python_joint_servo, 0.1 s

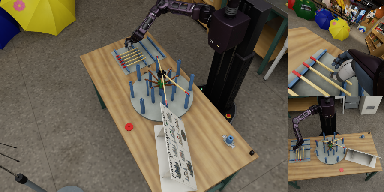R joints 89 64 -122 79 50 -62 132, 508 -506 72, 26 0 -96, 0 -100 0, 15, tips 12 25 104, 20 53 105, 6 53 105, -8 33 55, -18 33 50. Torso joints 661. Base. Camera 1045 763 1310, -26 -52 -81, -85 52 -6
arm.servo_j([1.551, 1.120, -2.123, 1.377, 0.880, -1.087, 2.308])
arm.gripper.move(0.015)
arm.move_thumb(0.012, 0.025, 0.104)
arm.move_index(0.020, 0.053, 0.105)
arm.move_middle(0.006, 0.053, 0.105)
arm.move_ring(-0.008, 0.033, 0.055)
arm.move_little(-0.018, 0.033, 0.050)
torso.move(0.661)
base.move(0.000, 0.000, 0.000)

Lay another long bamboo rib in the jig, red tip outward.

arm.servo_j([1.488, 1.098, -2.107, 1.281, 0.896, -1.030, 2.312])
arm.move_thumb(0.012, 0.026, 0.104)
arm.move_middle(0.006, 0.052, 0.105)
arm.move_ring(-0.009, 0.034, 0.055)
arm.move_little(-0.018, 0.033, 0.049)
